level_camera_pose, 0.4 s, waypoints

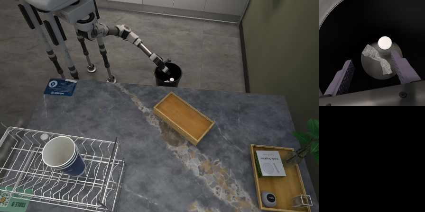R 113 1427 1303, 38 87 33, 65 1 -76, 66. Base. Camera 1704, 3 84 54, 100 -4 0
R528857576538587533565501424066 B500500500

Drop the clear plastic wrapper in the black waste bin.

R526838574537587533565501424066
